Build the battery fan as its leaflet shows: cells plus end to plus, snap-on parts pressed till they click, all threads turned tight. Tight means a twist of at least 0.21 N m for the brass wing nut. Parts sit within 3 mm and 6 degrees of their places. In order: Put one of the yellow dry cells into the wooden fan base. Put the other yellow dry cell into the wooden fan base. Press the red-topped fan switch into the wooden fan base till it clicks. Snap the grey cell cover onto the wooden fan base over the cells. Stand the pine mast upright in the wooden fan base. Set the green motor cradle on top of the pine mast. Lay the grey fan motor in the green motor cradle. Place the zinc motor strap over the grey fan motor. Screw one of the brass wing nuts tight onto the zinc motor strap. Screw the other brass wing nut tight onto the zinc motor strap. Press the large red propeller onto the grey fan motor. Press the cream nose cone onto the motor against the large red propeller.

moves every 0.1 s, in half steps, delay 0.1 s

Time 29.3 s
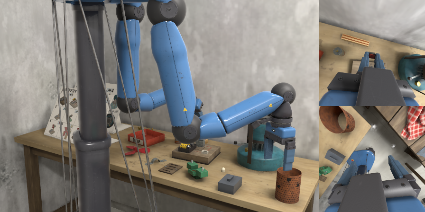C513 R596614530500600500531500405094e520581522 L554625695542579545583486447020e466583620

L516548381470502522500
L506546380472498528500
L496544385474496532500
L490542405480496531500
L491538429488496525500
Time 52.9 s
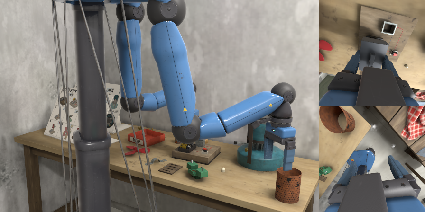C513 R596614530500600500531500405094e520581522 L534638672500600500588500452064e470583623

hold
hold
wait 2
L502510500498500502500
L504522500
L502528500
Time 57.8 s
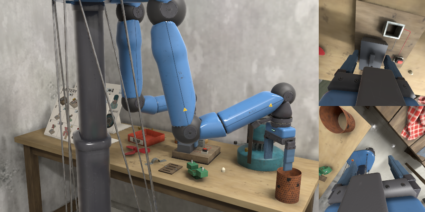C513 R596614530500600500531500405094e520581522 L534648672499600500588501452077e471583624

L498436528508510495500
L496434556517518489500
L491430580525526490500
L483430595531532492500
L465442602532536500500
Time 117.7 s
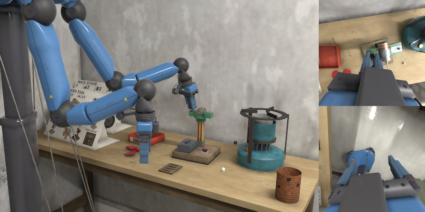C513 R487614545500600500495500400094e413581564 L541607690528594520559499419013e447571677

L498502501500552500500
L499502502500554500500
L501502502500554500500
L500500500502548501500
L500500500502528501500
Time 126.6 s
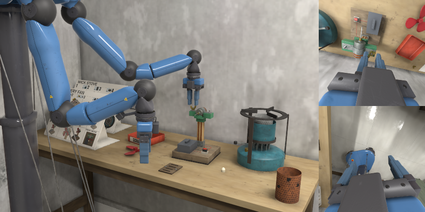C513 R487614545500600500495500400094e413581564 L542603691501600500404501527025e463559683

L498500501498386501500
L498500501498386501500
L498500501500386500500
L500500500500386500500
L499498498498386501500
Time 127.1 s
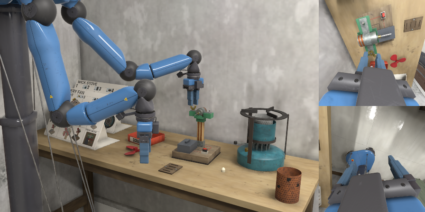C513 R487614545500600500495500400094e413581564 L542603691501600500433501426025e463559682

L500498500498386501500
L500500500498386501500
L500500500498386501500
L498498501500386500500
L498498501500386500500
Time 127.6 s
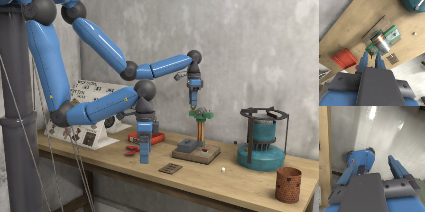C513 R487614545500600500495500400094e413581564 L542603691501600500536500407025e463559683

L500500500498386501500
L500500500498386501500
L500500500500386500500
L500500500500386500500
L499498498498386501500
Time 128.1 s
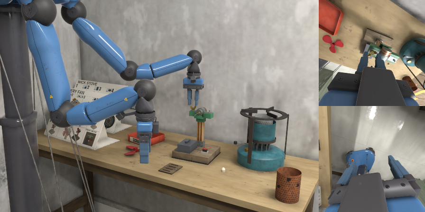C513 R487614545500600500495500400094e413581564 L542603691500600500599500490025e463559683

L500498500498386501500
L500498500500386500500
L500500500500386500500
L500500500500386500500
L498500501500388500500
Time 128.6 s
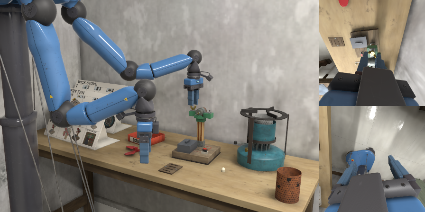C513 R487614545500600500495500400094e413581564 L542603691501600499554500584025e463559683

L498508501500426500500
L500518500500476500476
L500514500500536500500
L500506500499588498500
L500500500499610498500
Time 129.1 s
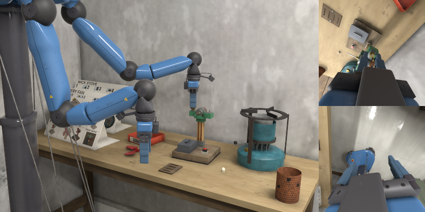C513 R487614545500600500495500400094e413581564 L542605691501600500535500594021e463560683

L498500501502614499500
L498498499502616499500
L499498498500616500500
L500498500500616500500
L500498500502616499500
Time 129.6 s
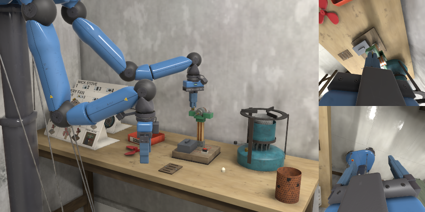C513 R487614545500600500495500400094e414581564 L542606691501600499599500511003e463560683

L500498500502618499500
L498498501500618500500
L498498501500616500500
L500498500500616500500
L500498500502616499500
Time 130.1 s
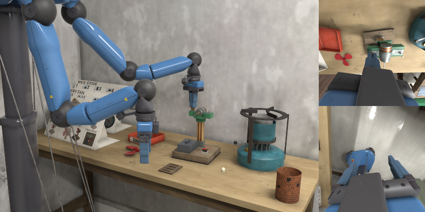C513 R487614545500600500495500400094e414581564 L542606691500600500553500415003e463559683

L500498500502616499500
L498498499500616500500
L499498498499616498500
L500498500499616498500
L500498500502618499500
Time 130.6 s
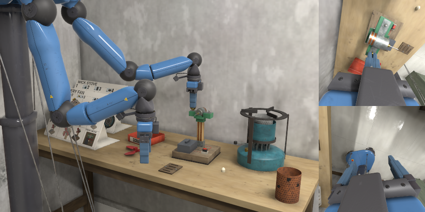C513 R487614545500600500495500400094e414581564 L542606691500600500447500416003e463560683

L500498500501616498500
L500498500499616498500
L498498501500616500500
L499498498500616500500
L499498498500616500500
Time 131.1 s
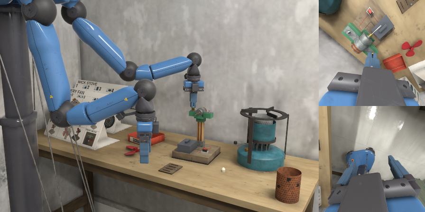C513 R487614545500600500495500400094e413581564 L542606691501600500401501512003e463560682

L499498498500618500500
L498500501499618498500
L498500501499612498500
L498498501500576500500
L499498498
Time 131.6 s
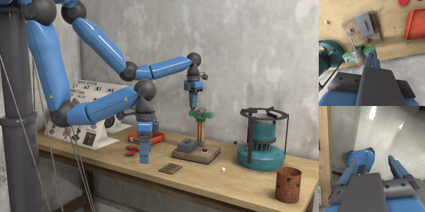C513 R487614545500600500495500400094e413581564 L542606691501600500463501593003e462560683

L499500498500506500500
hold
hold
L498498501500498500522
hold
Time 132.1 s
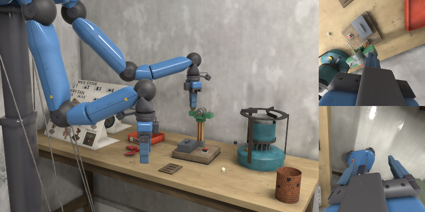C513 R487614545500600500495500400094e413581564 L542606691501600500469501595003e462560682

hold
hold
hold
hold
hold
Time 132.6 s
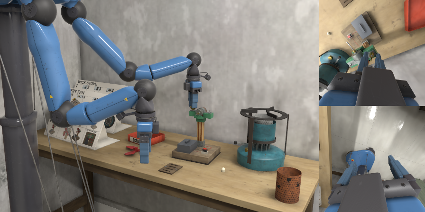C513 R487614545500600500495500400094e413581564 L542606691501600500468501595025e462560683

L500492500500492500500
L500482500500478500500
L500484500498444501500
L500494500498408501500
L500498500500390500500
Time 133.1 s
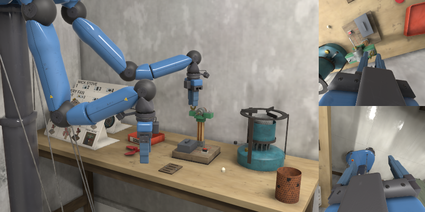C513 R487614545500600500495500400094e413581564 L542603691501600499440501580025e463559683

L500500500500386500500
L498500501498386501500
L498500501498386501500
L500500500498386501500
L500500500498386501500
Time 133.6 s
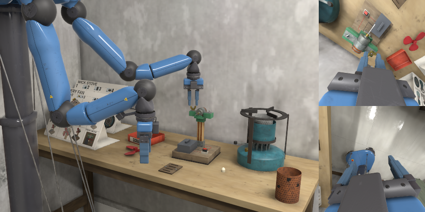C513 R487614545500600500495500400094e413581564 L542603691501600500401501483025e463560683

L500498500499384502500
L498498501499384502500
L499500498500386500500
L499500498500386500500
L498500501500386500500
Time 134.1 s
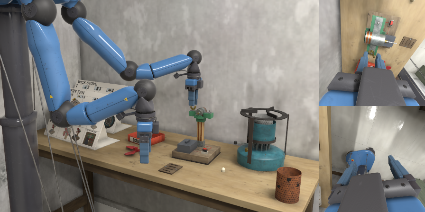C513 R487614545500600500495500400094e413581564 L542603691501600500482500402025e463559682

L498498501498386501500
L500498500498386501500
L500500500500386500500
L500500500500386500500
L500500500498386501500
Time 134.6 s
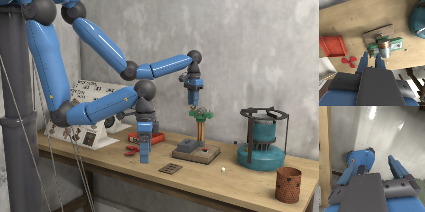C513 R487614545500600500495500400094e413581564 L542603691500600500572500431025e463559682

L500498500498384501500
L500498500500386500500
L500498500500386500500
L500500500500386500500
L498500501500386500500
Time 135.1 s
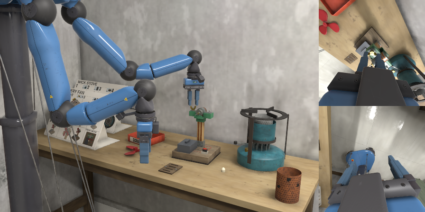C513 R487614545500600500495500400094e413581564 L542603691500600500594500534025e463559683

L498500501499386498500
L500500500498386499500
L500500500498388501500
L500508500500424500500
L499518498500476500476
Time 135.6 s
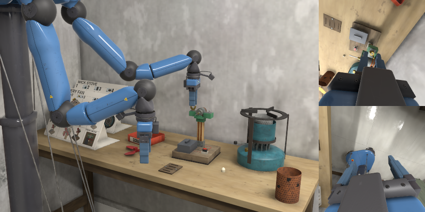C513 R487614545500600500495500400094e413581564 L542603691501600499517500599025e463560683

L500514500500536500500
L500504500502588499500
L500500500502610499500
L498500501500614500500
L498500501500616500500
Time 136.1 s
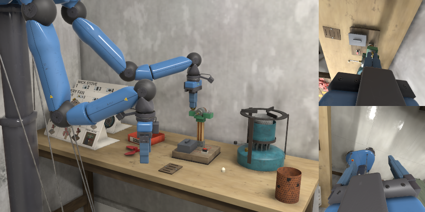C513 R487614545500600500495500400094e413581564 L542606691501600500570500571003e463560683

L500500500500616500500
L499498498502616499500
L499498498502618499500
L500500500500618500500
L498500501500616500500
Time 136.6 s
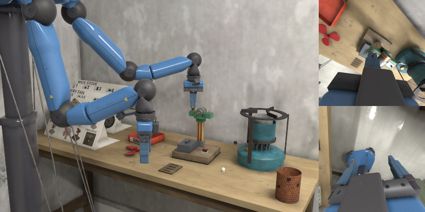C513 R487614545500600500495500400094e413581564 L542606691501600500594499467003e463559683

L498500501500616500500
L500500500500616500500
L500498500500616500500
L500500500502616499500
L500500500502616499500
